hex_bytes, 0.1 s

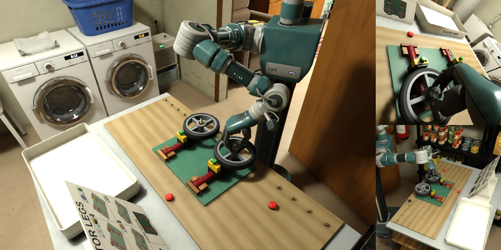R 138 598 601, 0 100 0, -99 0 14, 19, tips 14 29 124, 25 63 125, 6 63 125, -10 43 55, -22 42 51. Base. Camera 703, -3 64 77, 100 5 0

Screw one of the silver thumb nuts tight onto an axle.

7F37FF7F48048027C9F5F8027D081280881180680081C804800800800800800800800800800
